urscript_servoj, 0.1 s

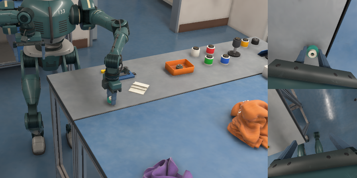R joints 112 38 -90 109 -69 97 -108, 397 -127 163, 0 0 -100, 0 -100 0, 110. L joints 96 23 -105 50 102 -84 -54, 620 217 19, 0 1 -100, 99 17 0, 37. Torso joints 258. Base. Camera 1921 -154 954, -79 29 -54, 30 95 7
servoj([1.9569, 0.6652, -1.5790, 1.9034, -1.2069, 1.6864, -1.8827]) # right
rq_move(0) # right
servoj([1.6673, 0.3933, -1.8281, 0.8745, 1.7741, -1.4613, -0.9392]) # left
rq_move(170) # left
set_torso([0.258])
set_base([0.000, 0.000, 0.0000])

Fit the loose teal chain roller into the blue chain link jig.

servoj([1.9555, 0.6665, -1.5799, 1.9062, -1.2087, 1.6844, -1.8817]) # right
servoj([1.7185, 0.3966, -1.8354, 0.8818, 1.8004, -1.4997, -0.9386]) # left
rq_move(252) # left
set_torso([0.259])
set_base([0.000, 0.000, -0.0002])
